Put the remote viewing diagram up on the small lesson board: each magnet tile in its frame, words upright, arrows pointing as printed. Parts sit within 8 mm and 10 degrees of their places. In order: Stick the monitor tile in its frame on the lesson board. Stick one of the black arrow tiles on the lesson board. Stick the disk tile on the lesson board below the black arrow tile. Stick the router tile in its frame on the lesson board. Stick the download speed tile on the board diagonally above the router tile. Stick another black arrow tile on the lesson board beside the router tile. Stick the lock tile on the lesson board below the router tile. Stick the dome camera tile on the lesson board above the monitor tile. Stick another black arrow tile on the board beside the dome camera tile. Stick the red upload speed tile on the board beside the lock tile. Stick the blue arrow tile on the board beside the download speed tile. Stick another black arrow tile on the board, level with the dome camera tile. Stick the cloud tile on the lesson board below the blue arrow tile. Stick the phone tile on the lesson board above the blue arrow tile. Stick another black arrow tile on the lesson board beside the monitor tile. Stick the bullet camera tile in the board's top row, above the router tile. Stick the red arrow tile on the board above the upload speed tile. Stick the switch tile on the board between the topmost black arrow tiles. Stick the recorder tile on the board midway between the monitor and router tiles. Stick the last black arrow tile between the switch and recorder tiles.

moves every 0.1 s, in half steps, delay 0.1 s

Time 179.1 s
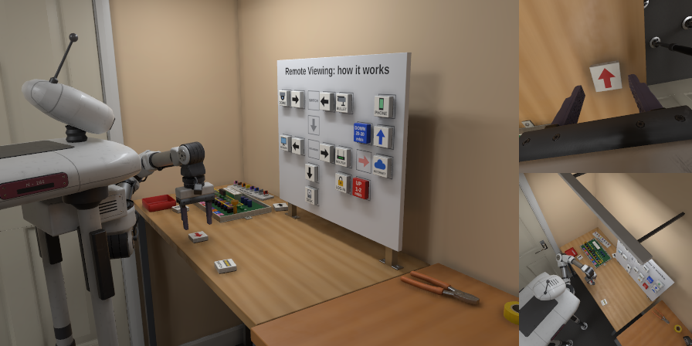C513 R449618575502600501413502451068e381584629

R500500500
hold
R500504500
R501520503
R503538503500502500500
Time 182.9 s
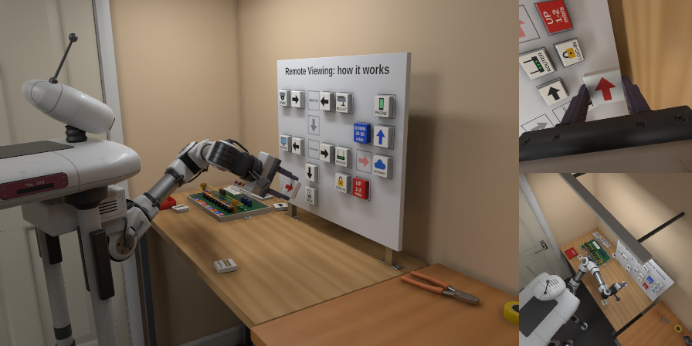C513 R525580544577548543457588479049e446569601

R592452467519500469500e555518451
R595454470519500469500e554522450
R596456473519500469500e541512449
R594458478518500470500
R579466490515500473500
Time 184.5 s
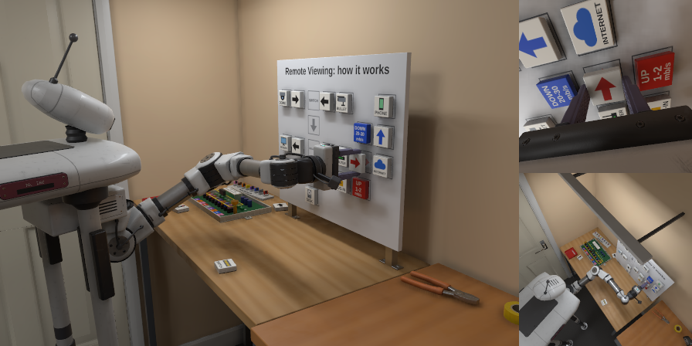C513 R567561536587501549498600501049e464573580

R513496509
R512500507
R507500503
R506500502
R505500504
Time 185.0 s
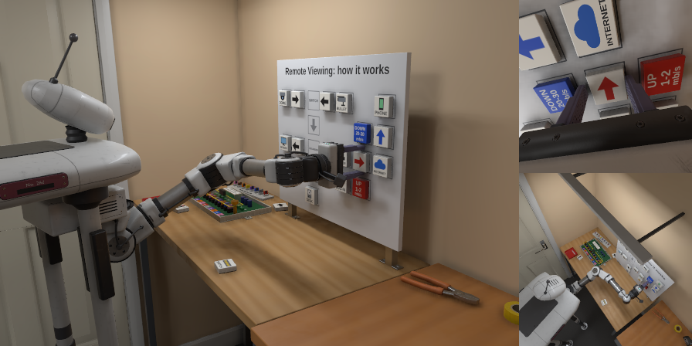C513 R569561537586501550499600501058e465573579

R504504501
R500508500
hold
hold
hold
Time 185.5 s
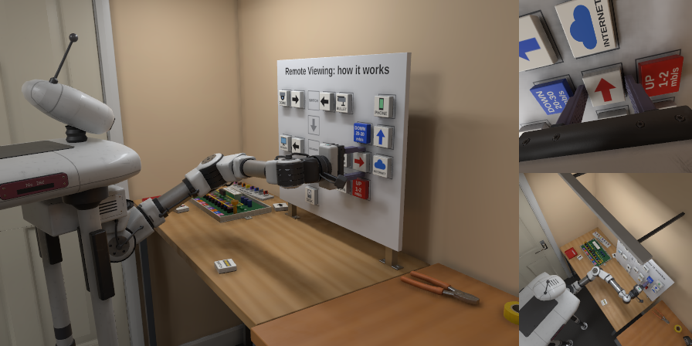C513 R570562538586501550499600501058e465574579

R484502492496502509510
R466504483493502519500
R442514478488502525500
R427530478484502530500
R417540481483502534500
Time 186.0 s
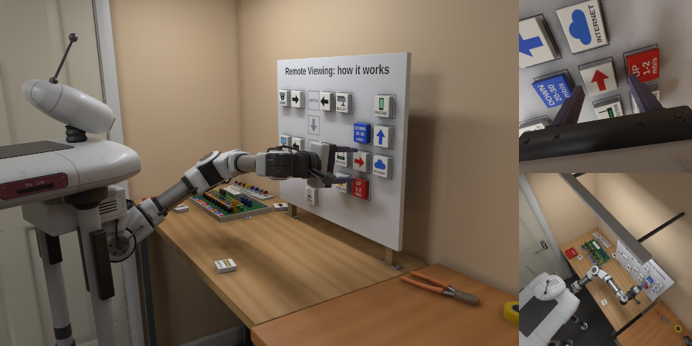C513 R561564534586516548485599494068e464572580

R417546483484504537500e495508519
R415550487484504537500
R416552489484502537500
R416550489484502535500
R414550488483502534500
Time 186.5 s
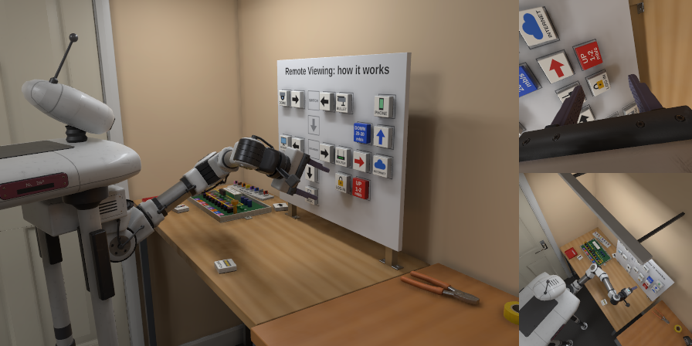C513 R541575530578546542457589483068e462574586

R414550488482502536500e498512516
R416550489484502537500e480486518
R416550489484502537500e475480520
R414550488484502537500e474484522
R415552487482502536500e479494522
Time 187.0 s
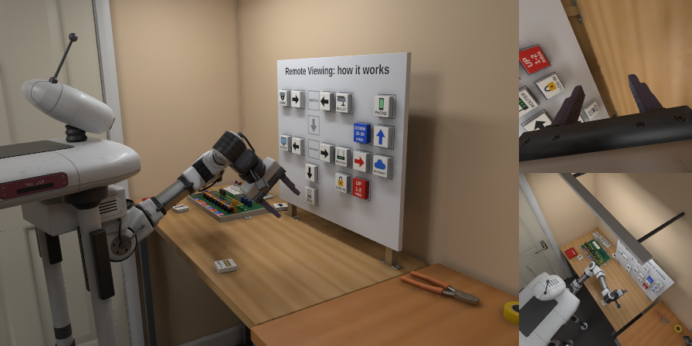C513 R516589527558575530430565472068e458574591

R414552488482502536500e487508523
R416552489482502536500e482504525
R416554489484502537500e485508527
R416554489484502537500
R419556488482502536500
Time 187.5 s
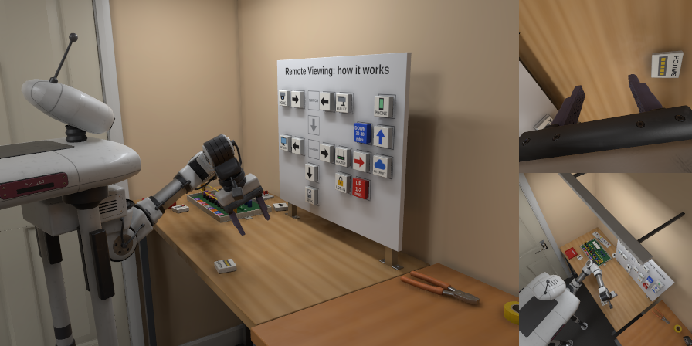C513 R496601525535592518414539467068e453574597

R423560489482502536500e486524531
R426562491484502535500e482520530
R443554493486502531500e493530525
R464546495489502524500
R484526498492500514500
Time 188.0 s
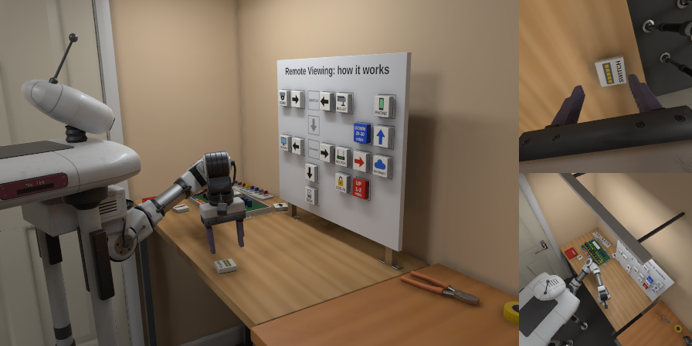C513 R476617522504600502406504466068e452582604

R494510498
hold
hold
R503522499500502500500
R503544499
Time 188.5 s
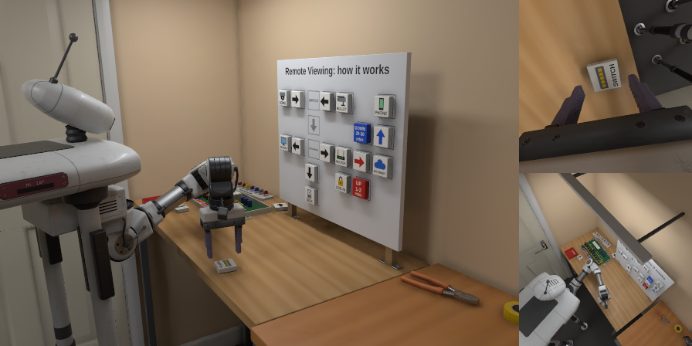C513 R475619522500600500406500465068e452585606

R503546499
R502534501501500498473
R500518500
R500508500
hold
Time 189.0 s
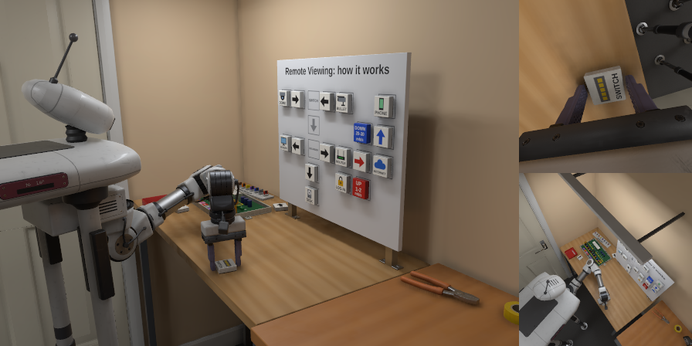C513 R475628521500600500406500466053e453589607

hold
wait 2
R501480503503500493500
R506454507507498481500
R519428522513498473500
R535414537516498470500
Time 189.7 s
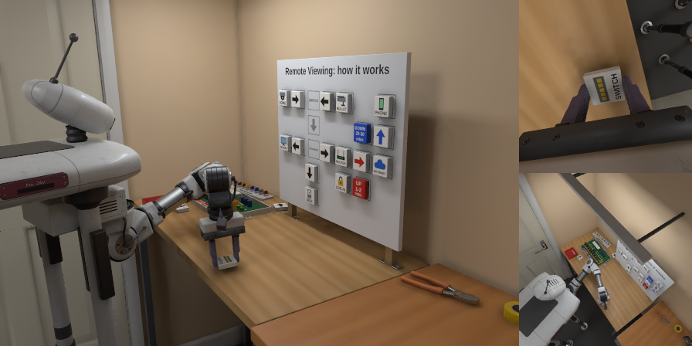C513 R475626522504600502406504466049e452585606

R546408548517496468500e467454502
R549406551516496465500
R550408554516496463500
R550408554518496464500
R550408554517496466500
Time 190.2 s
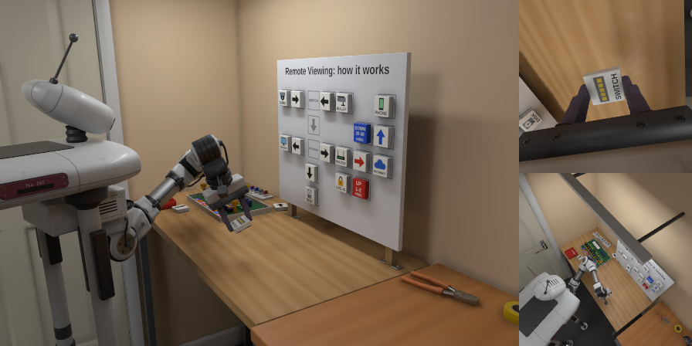C513 R487600534535592517414539466049e442573607

R550408554517498466500
R549410555516498463500
R549410555516496463500e469482507
R549408555516496465500e474486507
R550408554517496466500
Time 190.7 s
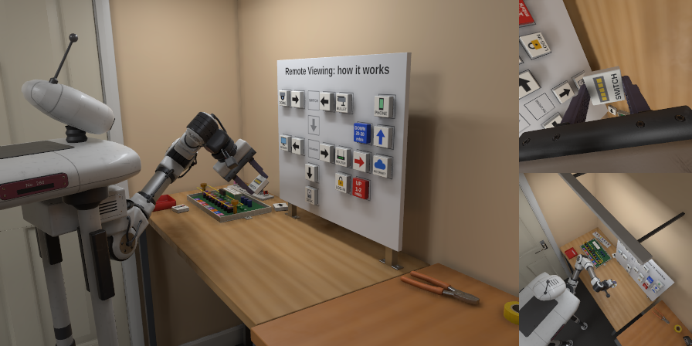C513 R501576549561573531433568472049e433565609

R550410554518496464500
R550410554516498463500
R551410556516498465500e494508510
R551410556516496465500e515524510
R554412555516496463500e529534509
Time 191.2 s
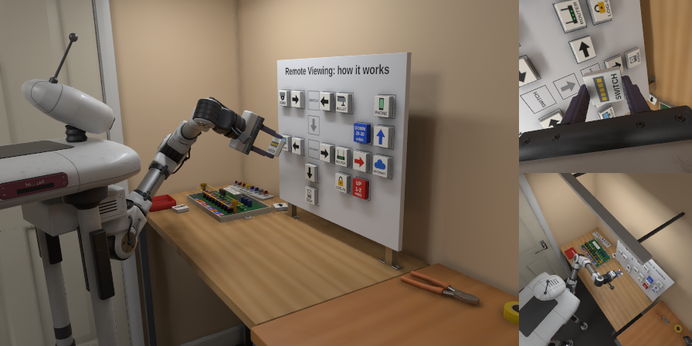C513 R514552563579545542458589482049e427563610

R553412557516496463500e532538510
R555416558516498463500e531536508
R558424555516498465500e517524506
R553442546515498472500e507514505
R544460536511498476500
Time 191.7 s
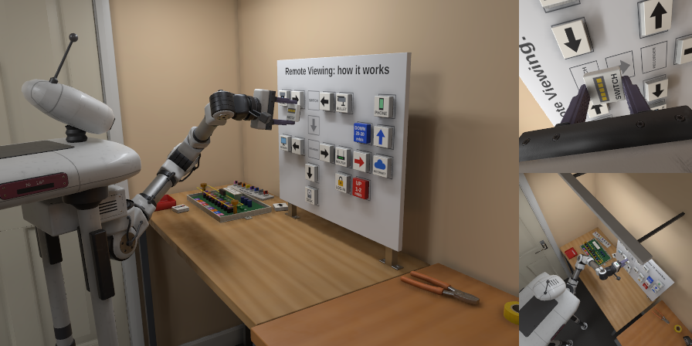C513 R529529578587512548489599495049e434571612

R539480526506498485500
R533494519
R520502510
hold
hold
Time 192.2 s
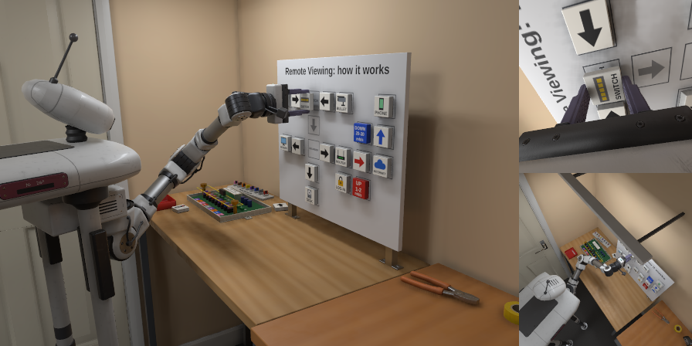C513 R538524585587500550500600500049e435572612

R500500500
R500498500500500500510
R504494501499500502509
R507488503
R512490507
R514496508
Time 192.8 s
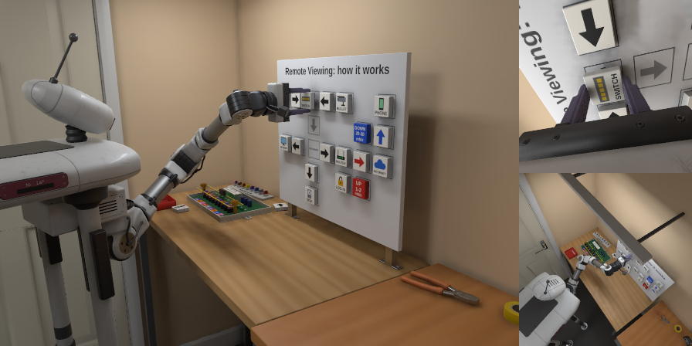C513 R539523585587501550499600500049e436571611

R512500507
R507500505
R505500504
R505500504
R504504501
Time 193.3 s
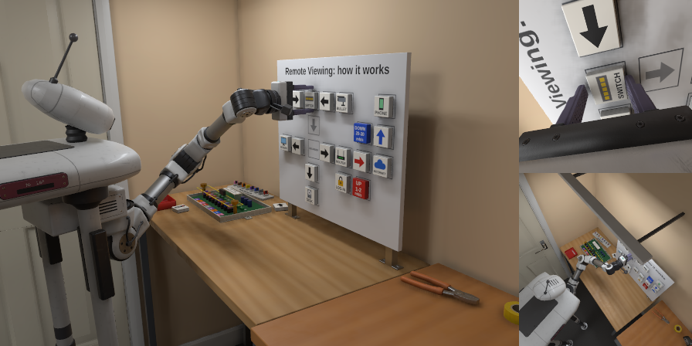C513 R541522587587501550499600500058e437571610

R502508501
hold
hold
hold
R478502490497500507510
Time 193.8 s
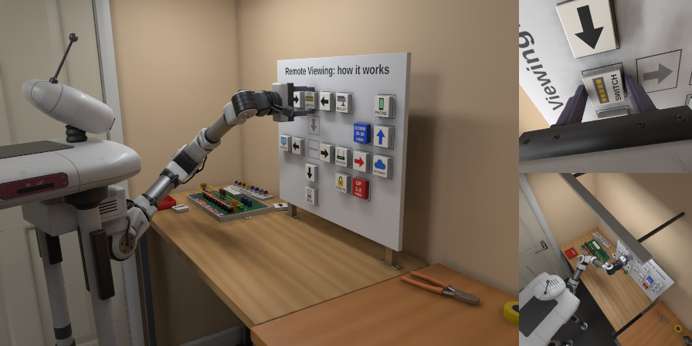C513 R542523587587501550499600500058e437572611

R456508485492500514500
R432526499486500518500e474502518
R419546522484500524500e463520535
R414560540484500526500
R414564546482500525500
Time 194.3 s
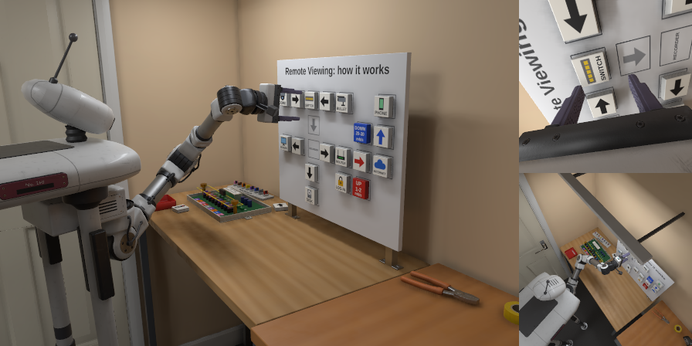C513 R531527586586513549489599493068e432572614

R415566549482498525500
R415566549484498526500e454536536
R416566547483498528500e440530535
R417566547483498528500e409510529
R417566549484498526500e392502525
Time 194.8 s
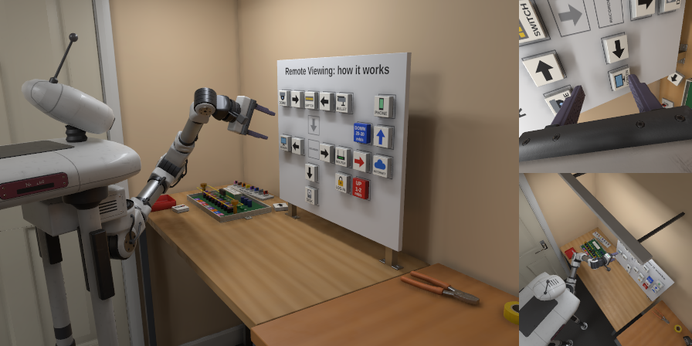C513 R507545600579542545465591477068e418581625

R417564549482498525500e390502518
R419566550481498527500e392506512
R417564549483498528500e397508505
R417564547484498526500e398508497
R419564548484498526500e398506491
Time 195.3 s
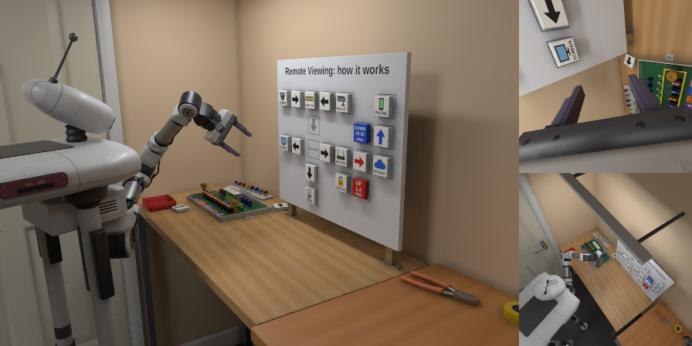C513 R487561611567563539448578465068e389582629

R419564548484498526500e408510488
R417564547484498526500e414512484
R419566548484498526500e417506477
R419564548484498526500e418498468
R419562548484498526500e430500471
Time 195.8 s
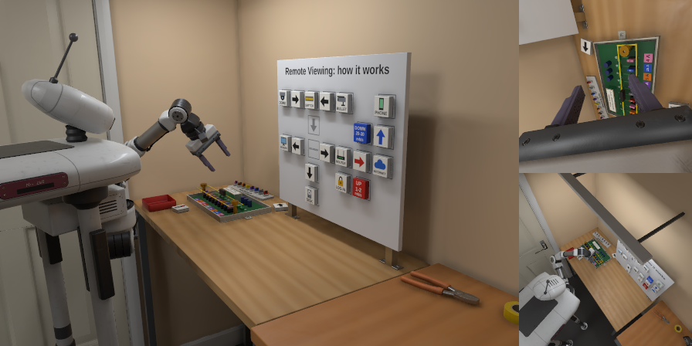C513 R465578624550582529433558454068e365585626

R419564548484496526500e437498469
R419566548484496526500e447506475
R419566548485498527500e452500473
R420566546485498527500e460494472
R423566545485498527500e466496476
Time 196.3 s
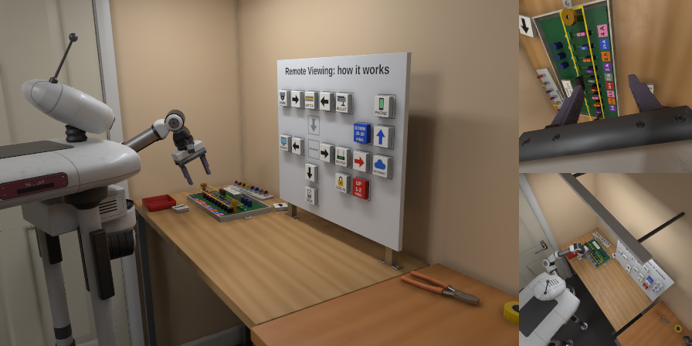C513 R441597638527595516422531445068e348586618

R424570546484496526500e473490477
R428570543484496526500e481490482
R443562532487498523500
R462550522491498518500
R481530510
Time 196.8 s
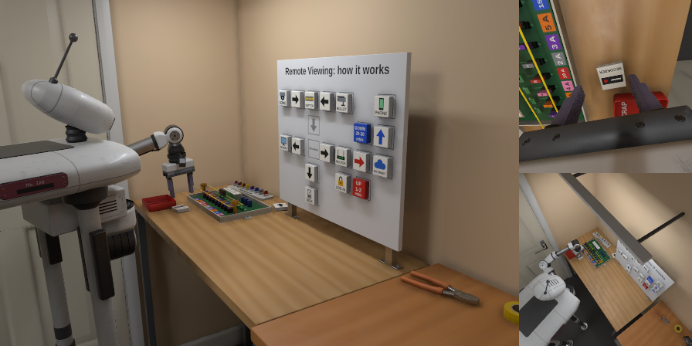C513 R422615649504600502420505441068e342585613

hold
hold
hold
R502500501
hold
R503514499
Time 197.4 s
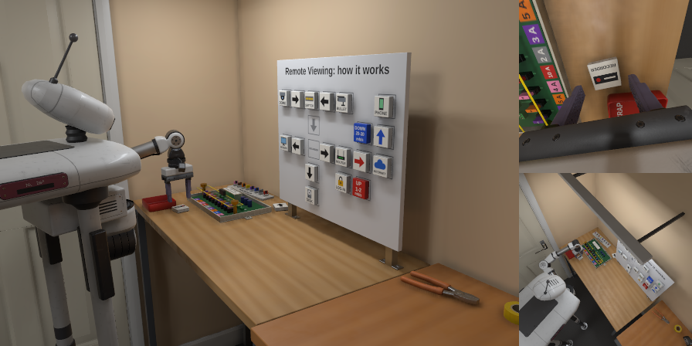C513 R420619650500600500420500440068e342586614

R503536497
R503548497
R501542498
R500526500
R500512500
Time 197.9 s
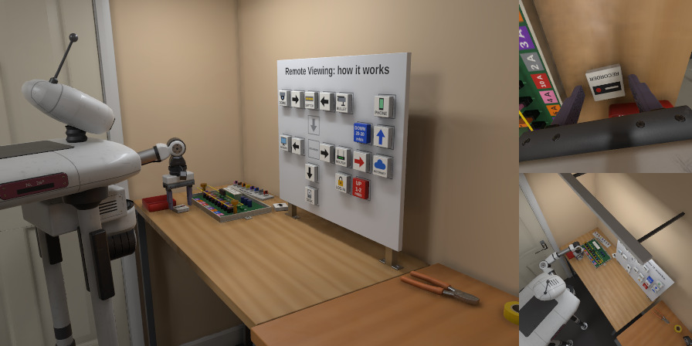C513 R421626650500600500420500440068e340590615

hold
R500500500499502502500
R500500500499502502473
R500500500500500500500
hold
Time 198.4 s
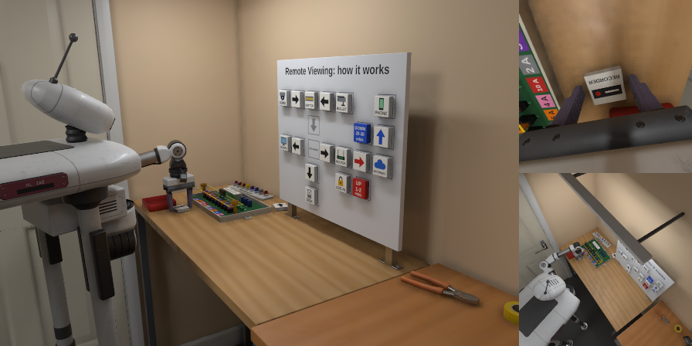C513 R421628650499600500419499441068e341590615

hold
R500502500
hold
hold
hold
R500492500500508500490
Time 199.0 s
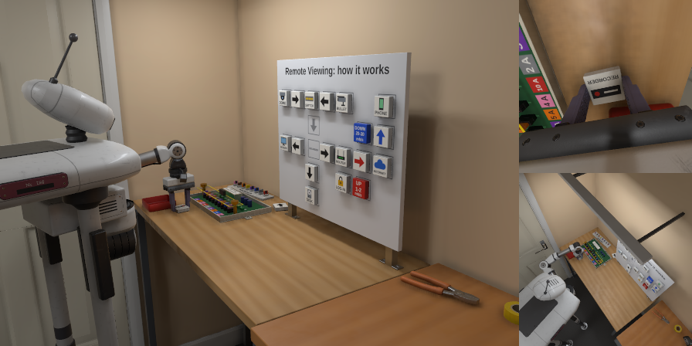C513 R421628650500600500420500441049e340590615

R499482497500516500500
R499474485500522500500e500474489
R502474473498526499500e495460481
R502480462498528499500e492472482
R501490458500528500500
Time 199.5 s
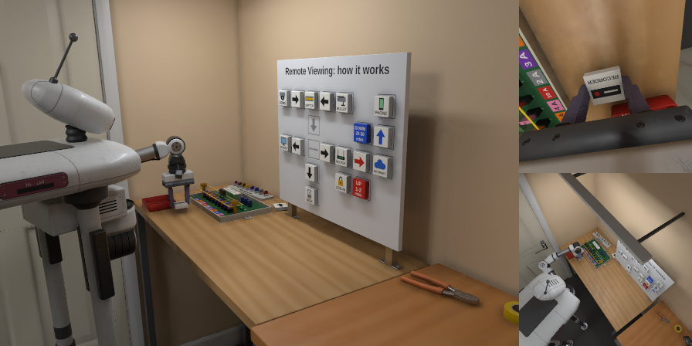C513 R421623646500600500410500456049e340586613

R501500464500524500500
R499508474499518502500
R498522489497510501500
R499530497
R500526500
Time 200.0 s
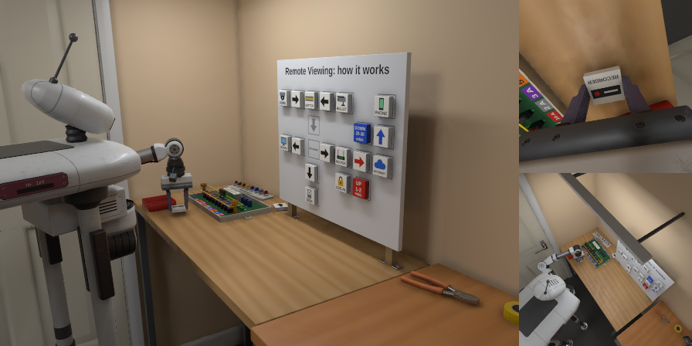C513 R421626639499600499404499471049e338587611

R502516501501500498519
hold
hold
hold
hold
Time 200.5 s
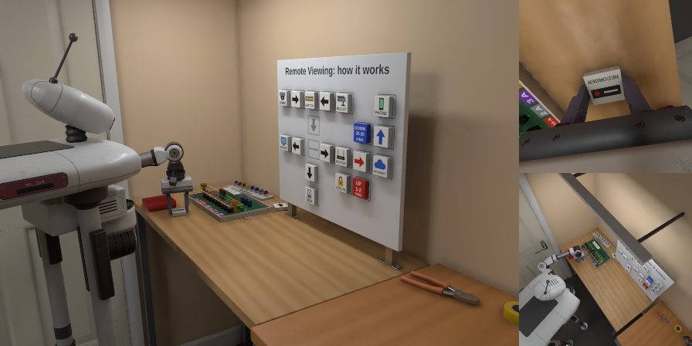C513 R421628639500600500404500471050e337589612

hold
hold
hold
R500478500500494500500
R500458500502484501500
R501454498502474501500
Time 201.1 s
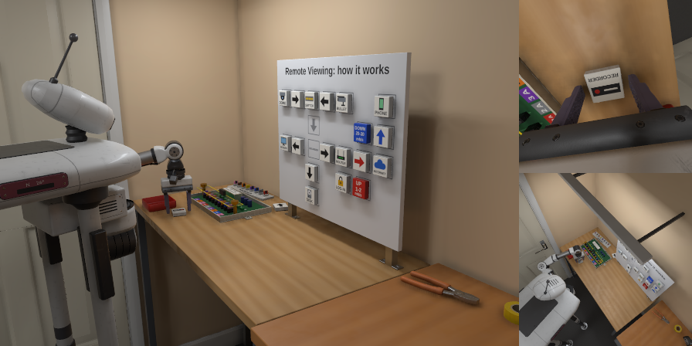C513 R421627639500600499405500470068e337588612

R501464498500464500500
R500480500500450500500
R500492500500436500500
R500500500500426500500e500492496
R500500500500420500500e500500500
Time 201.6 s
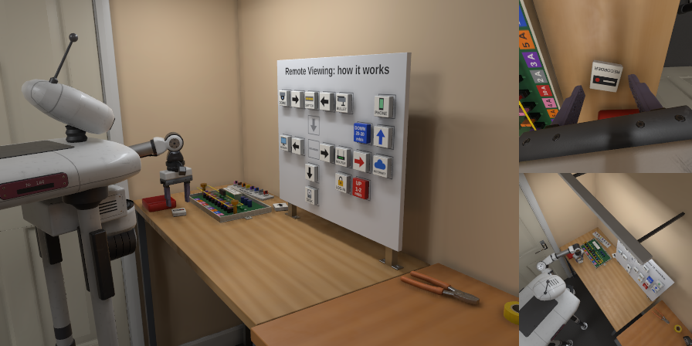C513 R421619639499600500428500430068e339579608

R500502500501416498500e500508504
R500500500501416498500
R500500500500416500500e499502502
R500500500500418500500e502500501
R500502500500430500500e500502500
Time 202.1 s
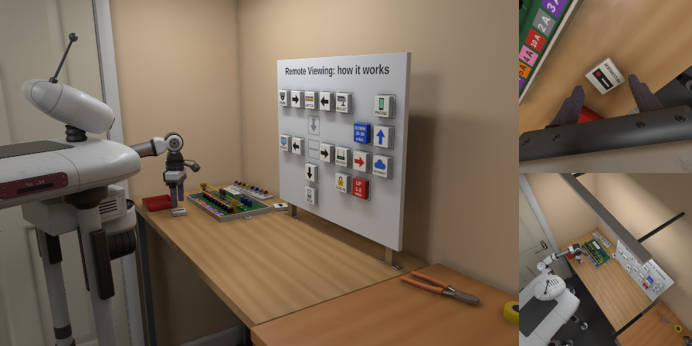C513 R421619639499600500496500400068e339579608

R500500500500444500500e500510506
R500498500500468500500
R500500500
hold
hold
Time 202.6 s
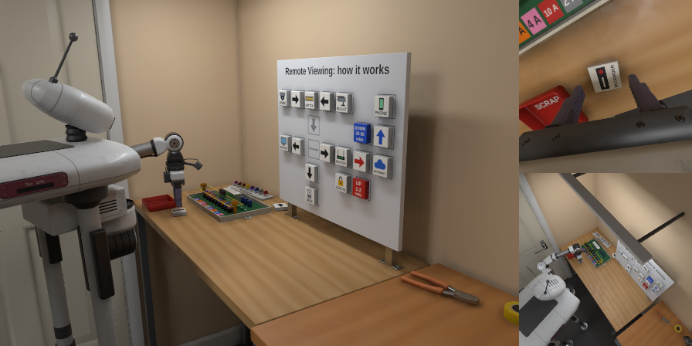C513 R421619639499600500529500404068e339581609

R500522500503500499500
R498542499
R497544501
R500534500500500500473
R500520500
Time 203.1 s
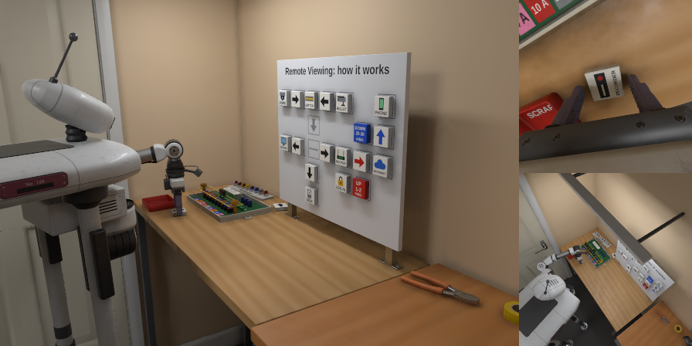C513 R421627639500600501529501404068e337584609

R500508500
hold
hold
hold
hold
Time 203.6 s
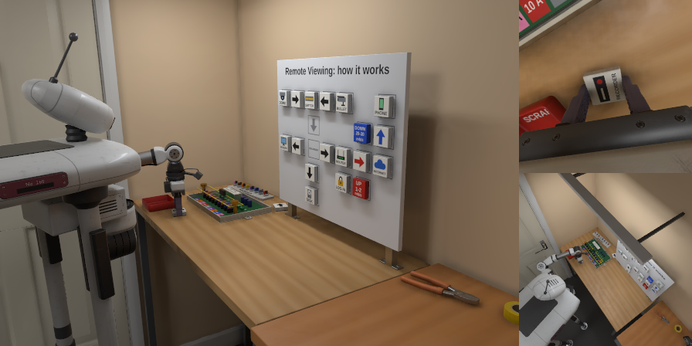C513 R421628639500600501529501404049e337585610

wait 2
R503482497503506493500
R509462493508514486500
R530448477514520482500
R553446463517524479500
R567446453518526477500
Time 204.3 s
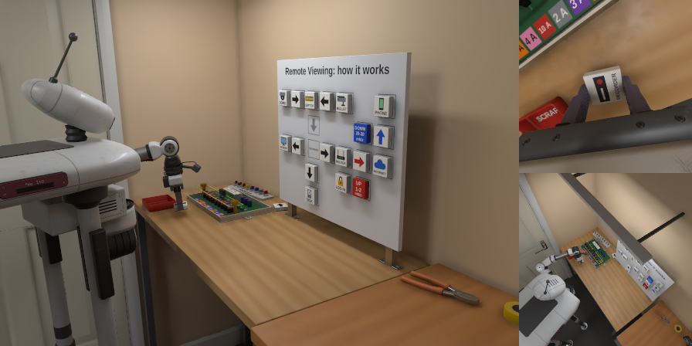C513 R425620636511599507519505402049e335585608

R570448452518526475500
R573452451520526476500
R574454452521524478500
R574454452523524479500
R574454452525524480500
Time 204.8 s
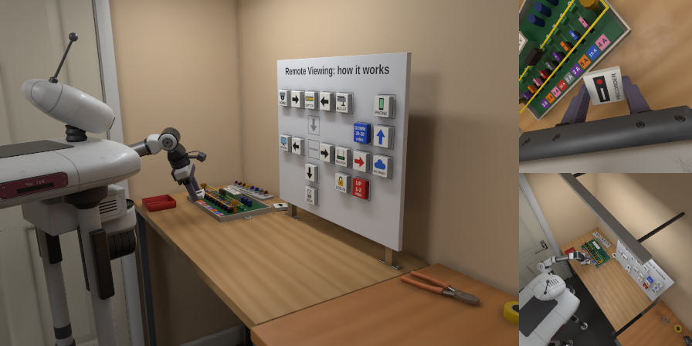C513 R442608624532593519501520402049e339584611

R574454452525524480500
R575456450525522480500
R574456452527522480500
R574454452529522481500e556488528
R576454452531520482500e570494536
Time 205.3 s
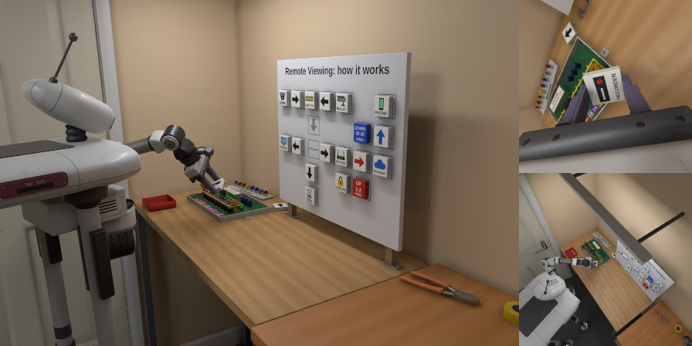C513 R464595610554578531485546412049e348578615

R577456455531518482500e580496537
R577454455532518482500e586494533
R576456454532516482500e598502536
R577456455532516484500e609506534
R579456457532514484500e613504524
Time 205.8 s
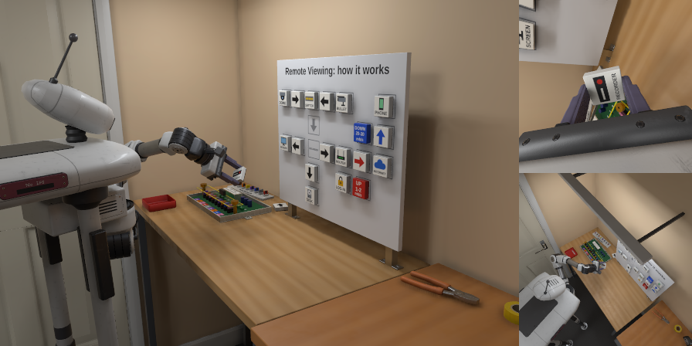C513 R484583598571557541482571432049e370577624

R579456457534512483500e618508517
R578456459536512484500e611504506
R581456463535510486500e608502499
R582456465535508486500e604504493
R584458466536508484500e601512488
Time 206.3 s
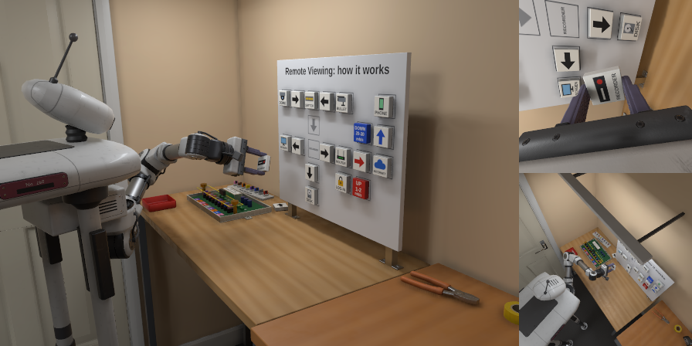C513 R503573588581536546485589457049e400577627

R586462471538508485500e582502482
R589462481537506487500e572500481
R586466488535504486500e563504481
R572476502530502488500e541506488
R558486512525500490500
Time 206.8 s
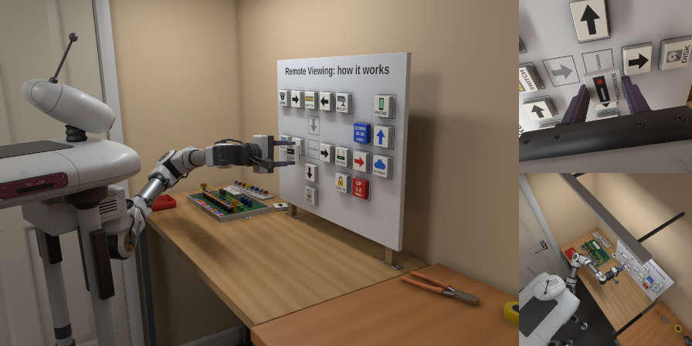C513 R526563581587509549496599489049e422578622

R542492518515500495500
R534498517
R518500514
hold
hold
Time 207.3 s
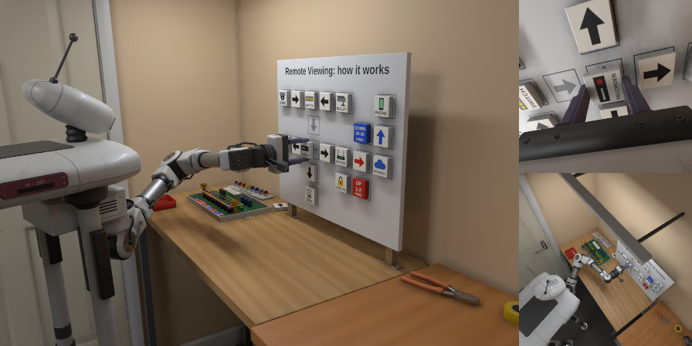C513 R537561585587499549500600501049e426579621

hold
R505498504499500502510
R510496506499500502509
R516496508
R516498508
R512500507
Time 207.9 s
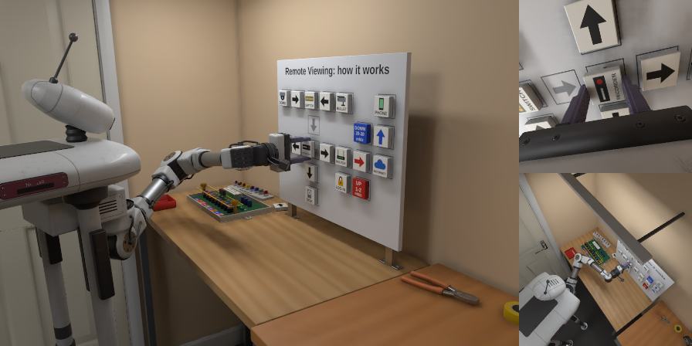C513 R539560586587500549499600501049e427579620

R507500505
R505500504
R504500501
R504504501
R502508501
